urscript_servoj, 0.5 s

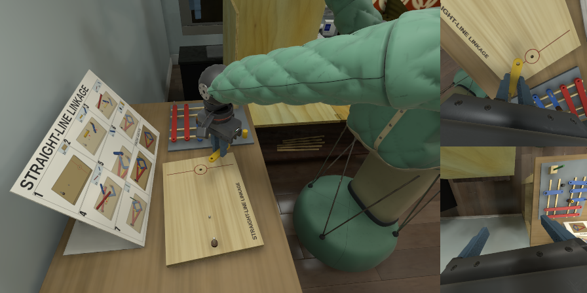R joints -18 126 26 100 124 -88 23, 685 -510 321, 0 0 -100, 0 100 0, 110. L joints 127 21 -128 105 -59 63 100, 732 15 99, 0 0 -100, 59 -81 0, 17. Torso joints 476. Camera 845 466 576, -17 -69 -71, -97 26 -1
servoj([-0.3088, 2.1921, 0.4562, 1.7384, 2.1602, -1.5398, 0.3990]) # right
rq_move(0) # right
servoj([2.2246, 0.3726, -2.2373, 1.8269, -1.0280, 1.0950, 1.7402]) # left
rq_move(216) # left
set_torso([0.476])

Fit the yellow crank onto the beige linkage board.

servoj([-0.3087, 2.1913, 0.4556, 1.7382, 2.1597, -1.5398, 0.3983]) # right
servoj([2.1750, 0.5144, -2.2261, 1.7435, -1.0845, 1.1999, 2.3892]) # left
rq_move(255) # left
